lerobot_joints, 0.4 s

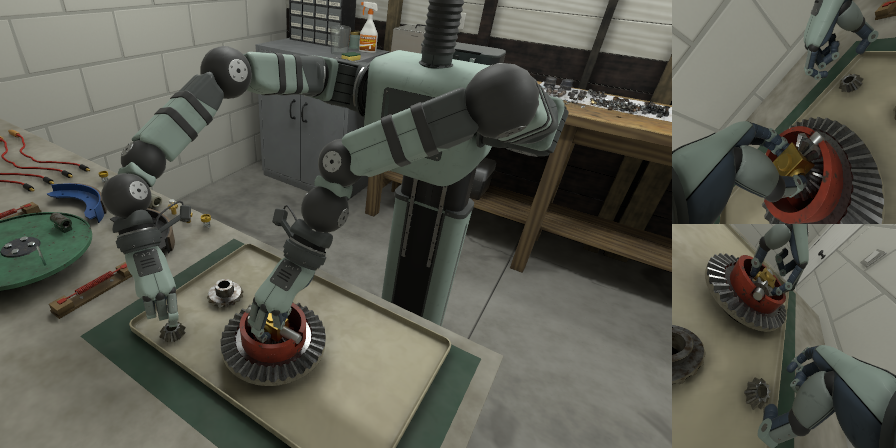R joints 108 16 13 56 -25 -40 -60, 642 -170 55, 1 -1 -100, 42 91 0, 32, tips 12 9 91, 13 70 92, 5 36 62, -8 34 55. L joints 115 2 53 89 48 12 -1, 570 -6 72, 0 -8 -100, -100 1 0, 31, tips 12 -17 104, 19 -60 105, 5 -60 105, -8 -36 47. Torso joints 729. Base. Camera 916 317 572, -71 -44 -55, -55 83 5
{"right_j1.pos": 107.8, "right_j2.pos": 15.8, "right_j3.pos": 12.9, "right_j4.pos": 55.6, "right_j5.pos": -24.9, "right_j6.pos": -40.0, "right_j7.pos": -59.8, "right_grip.pos": 40, "right_thumb_x.pos": 12.5, "right_thumb_y.pos": 8.7, "right_thumb_z.pos": 91.1, "right_index_x.pos": 13.0, "right_index_y.pos": 70.1, "right_index_z.pos": 91.6, "right_middle_x.pos": 5.3, "right_middle_y.pos": 36.5, "right_middle_z.pos": 62.2, "right_ring_x.pos": -8.1, "right_ring_y.pos": 33.5, "right_ring_z.pos": 55.5, "left_j1.pos": 114.8, "left_j2.pos": 2.4, "left_j3.pos": 53.0, "left_j4.pos": 89.5, "left_j5.pos": 48.5, "left_j6.pos": 12.1, "left_j7.pos": -1.3, "left_grip.pos": 38, "left_thumb_x.pos": 12.1, "left_thumb_y.pos": -17.1, "left_thumb_z.pos": 104.4, "left_index_x.pos": 18.7, "left_index_y.pos": -60.4, "left_index_z.pos": 105.3, "left_middle_x.pos": 5.2, "left_middle_y.pos": -60.4, "left_middle_z.pos": 105.2, "left_ring_x.pos": -8.3, "left_ring_y.pos": -35.9, "left_ring_z.pos": 46.7, "t1.pos": 728.5, "forward.pos": 0.0, "left.pos": 0.0, "turn_left.pos": 0.0}

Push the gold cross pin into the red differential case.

{"right_j1.pos": 107.0, "right_j2.pos": 15.8, "right_j3.pos": 13.0, "right_j4.pos": 55.3, "right_j5.pos": -24.9, "right_j6.pos": -39.6, "right_j7.pos": -59.9, "right_grip.pos": 40, "right_thumb_x.pos": 12.6, "right_thumb_y.pos": 8.8, "right_thumb_z.pos": 91.1, "right_index_x.pos": 12.6, "right_index_y.pos": 69.9, "right_index_z.pos": 91.7, "right_middle_x.pos": 5.3, "right_middle_y.pos": 36.6, "right_middle_z.pos": 61.8, "right_ring_x.pos": -8.2, "right_ring_y.pos": 33.5, "right_ring_z.pos": 55.6, "left_j1.pos": 115.0, "left_j2.pos": 2.5, "left_j3.pos": 53.1, "left_j4.pos": 89.6, "left_j5.pos": 48.6, "left_j6.pos": 12.0, "left_j7.pos": -1.2, "left_grip.pos": 20, "left_thumb_x.pos": 14.6, "left_thumb_y.pos": -37.9, "left_thumb_z.pos": 99.3, "left_index_x.pos": 18.4, "left_index_y.pos": -50.1, "left_index_z.pos": 102.9, "left_middle_x.pos": 4.6, "left_middle_y.pos": -50.4, "left_middle_z.pos": 101.6, "left_ring_x.pos": -8.3, "left_ring_y.pos": -35.9, "left_ring_z.pos": 46.6, "t1.pos": 728.7, "forward.pos": -0.1, "left.pos": 0.0, "turn_left.pos": 0.0}
